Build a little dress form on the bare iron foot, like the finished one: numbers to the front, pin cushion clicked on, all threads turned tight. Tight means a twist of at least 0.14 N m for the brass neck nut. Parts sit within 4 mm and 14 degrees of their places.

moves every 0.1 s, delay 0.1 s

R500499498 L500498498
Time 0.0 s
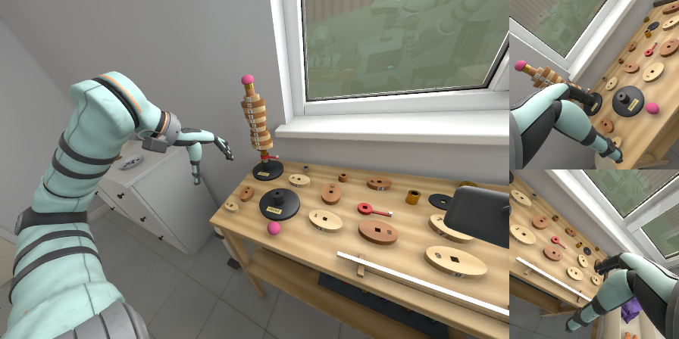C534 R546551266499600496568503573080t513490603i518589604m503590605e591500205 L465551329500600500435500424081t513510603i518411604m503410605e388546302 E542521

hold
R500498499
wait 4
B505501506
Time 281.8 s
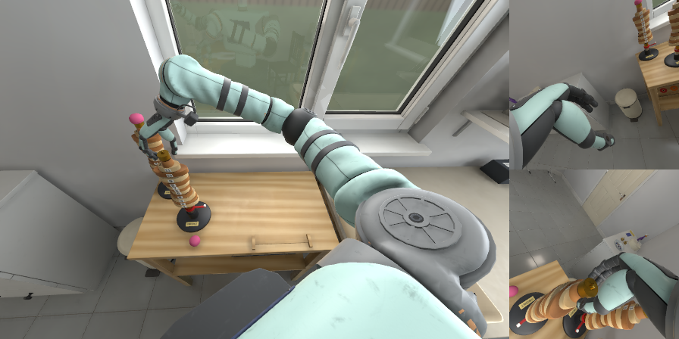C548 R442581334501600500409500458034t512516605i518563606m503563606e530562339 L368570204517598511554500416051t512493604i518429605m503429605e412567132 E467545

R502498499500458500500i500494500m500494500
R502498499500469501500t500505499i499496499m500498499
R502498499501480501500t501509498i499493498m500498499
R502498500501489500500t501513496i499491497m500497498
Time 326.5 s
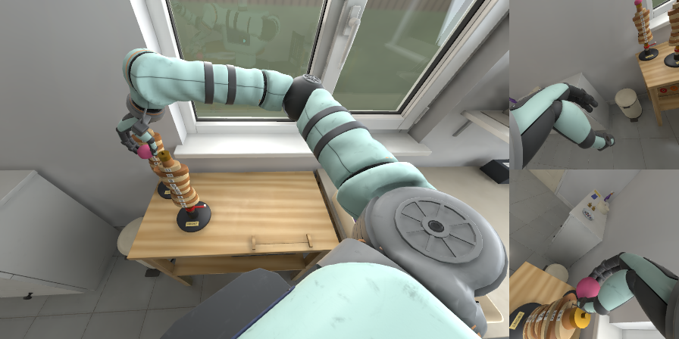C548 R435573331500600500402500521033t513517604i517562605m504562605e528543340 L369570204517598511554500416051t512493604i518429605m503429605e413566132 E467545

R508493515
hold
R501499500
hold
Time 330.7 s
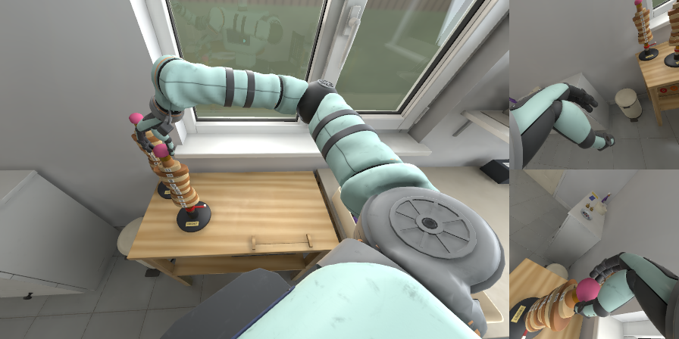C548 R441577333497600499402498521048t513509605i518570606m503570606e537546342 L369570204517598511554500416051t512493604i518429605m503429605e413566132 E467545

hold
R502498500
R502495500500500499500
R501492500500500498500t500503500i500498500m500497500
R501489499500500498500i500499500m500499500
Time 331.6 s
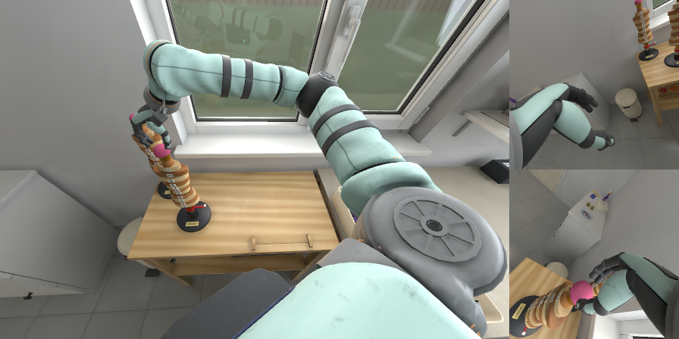C548 R441572333500600500402500521038t513515604i518566605m503565605e536542341 L369570204517598511554500416051t512493604i518429605m503429605e413566132 E467545

R502497499t500511500i500488500m500488500
Ri500491500m500495500
R501498500t500505499i500496499m500498499
Rt500499500i500498500m500498500
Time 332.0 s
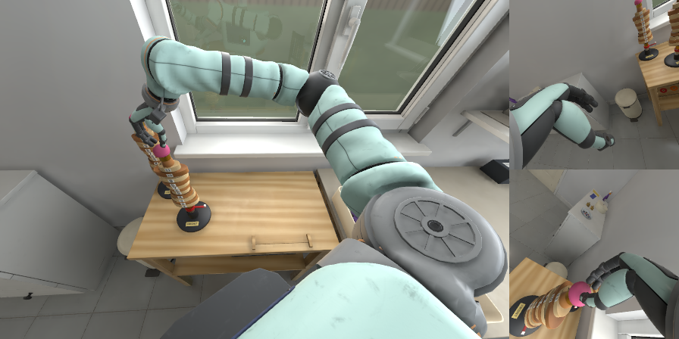C548 R441571333500600500402500521015t513526605i518553605m503554605e536541341 L369570204517598511554500416051t512493604i518429605m503429605e413566132 E467545

Rt500501500i500499500
Rt500505499i500496499m500498500
Rt500501500i500498500m500498500
R502500499t500502500
R502502499t501508498i500495499m500496499
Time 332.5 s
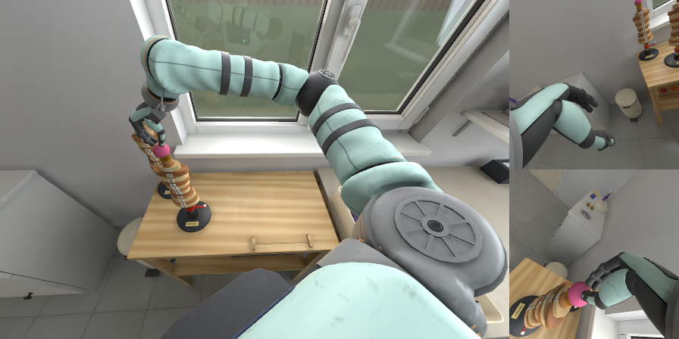C548 R441571333500600500402500521009t513529604i518549605m503551605e536541341 L369570204517598511554500416051t512493604i518429605m503429605e413566132 E467545

R502503500t500499500i500501500m500499500
R502504500t500505499i500496499m500497499
R502505499t499497501i500503501m500501501
R502507500i500501500m500501501
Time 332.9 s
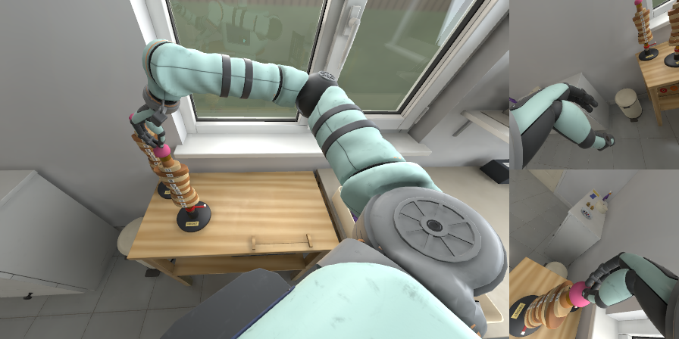C548 R441572333500600500402500521003t513532603i518548605m503548604e536542341 L369570204517598511554500416051t512493604i518429605m503429605e413566132 E467545

R502509501t500502499i500498499m500499500
R501510501t500504499i500497499
R501511501
Rt500505499i499497499m500498500
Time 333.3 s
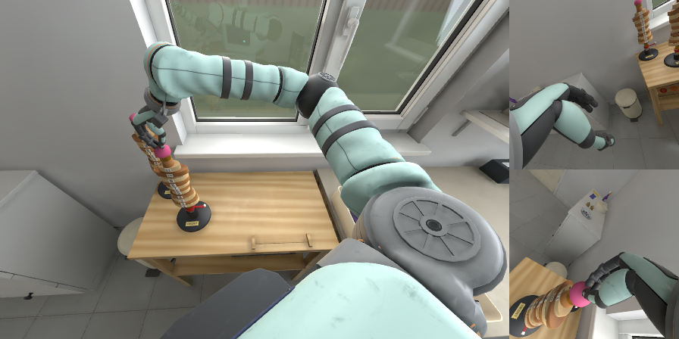C548 R441572333500600500402499521003t513532603i518547604m503548604e535543342 L368570204517598511554500416051t512493604i518429605m503429605e412566133 E467545

R501512502
hold
Rt500504499i500499500
Rt500503499
Rm500498500
R500510502t500502499i500501500
R500507502
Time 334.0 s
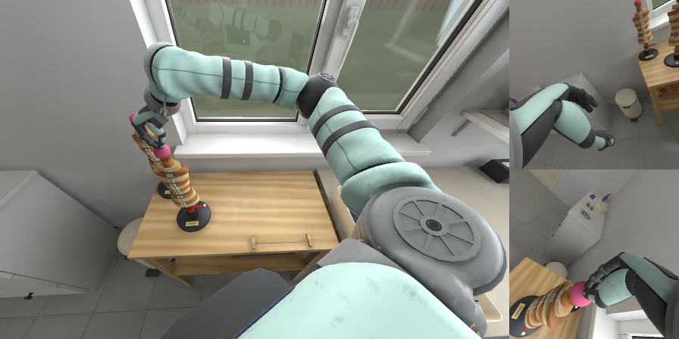C548 R441572333499600501402499521001t513533603i517544604m503549604e535543342 L368570204517598512554500416051t512493604i518429605m503429605e412566133 E467545

R501503502t500503499
R501499502t501505499i500499500
R501496501t501507498i500497499m501497500
R501494500
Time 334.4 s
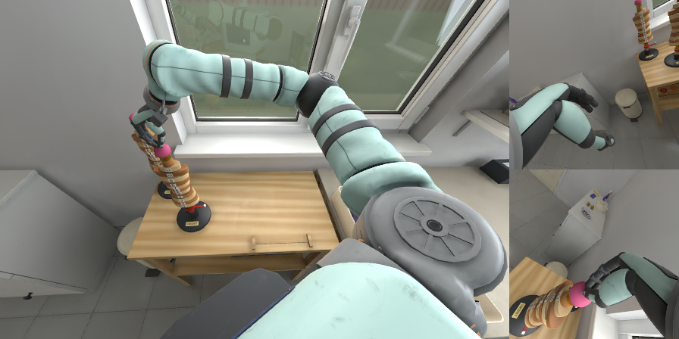C548 R441572333500600500402500521000t513535602i517545604m503548604e536542341 L369570204517598511554500416051t512493604i518429605m503429605e413566132 E467545

R501494499t499494502i501505502m500503501
hold
hold
Rt500497501
